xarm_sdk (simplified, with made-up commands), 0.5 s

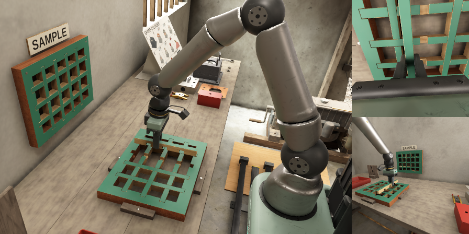R 476 -107 68, 1 -1 -100, 0 100 -1, 15. Camera 253 676 690, 17 -83 -53, -97 -25 7
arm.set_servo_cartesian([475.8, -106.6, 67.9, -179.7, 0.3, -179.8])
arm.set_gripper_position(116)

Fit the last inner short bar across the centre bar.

arm.set_servo_cartesian([478.3, -74.6, 52.9, -180.1, -0.1, -180.8])
arm.set_gripper_position(0)
